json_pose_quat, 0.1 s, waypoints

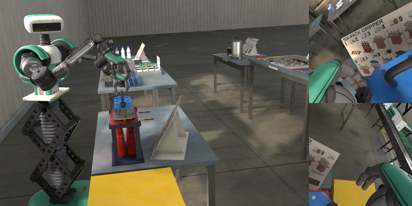R 566 -301 483, 0 -1 -100, 98 -21 1, 46, tips 15 16 124, 24 78 125, 6 77 125, -10 40 66, -21 39 59. L 496 -72 340, 0 0 -100, -91 -41 0, 28, tips 15 -21 124, 24 -64 126, 6 -63 126, -10 -40 66, -22 -39 60. Base. Camera 1009 -1846 799, -17 95 -28, 99 16 -5
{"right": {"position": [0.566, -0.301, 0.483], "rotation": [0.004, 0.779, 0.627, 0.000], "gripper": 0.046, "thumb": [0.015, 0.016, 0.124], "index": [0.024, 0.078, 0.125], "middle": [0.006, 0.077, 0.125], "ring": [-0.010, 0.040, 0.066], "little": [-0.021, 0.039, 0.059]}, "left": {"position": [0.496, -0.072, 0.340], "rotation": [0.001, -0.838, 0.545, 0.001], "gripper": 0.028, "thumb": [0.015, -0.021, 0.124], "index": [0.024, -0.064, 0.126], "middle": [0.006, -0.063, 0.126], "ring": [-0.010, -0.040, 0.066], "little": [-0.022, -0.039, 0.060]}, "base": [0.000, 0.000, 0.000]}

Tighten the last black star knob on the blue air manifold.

{"right": {"position": [0.565, -0.300, 0.483], "rotation": [0.003, 0.777, 0.630, 0.002], "thumb": [0.014, 0.017, 0.124], "index": [0.023, 0.078, 0.125], "ring": [-0.010, 0.040, 0.065]}, "left": {"position": [0.495, -0.072, 0.340], "rotation": [-0.001, -0.608, 0.794, -0.001], "gripper": 0.005, "thumb": [0.018, -0.059, 0.110], "index": [0.021, -0.042, 0.117], "middle": [0.005, -0.046, 0.117], "ring": [-0.010, -0.040, 0.064], "little": [-0.021, -0.040, 0.056]}}
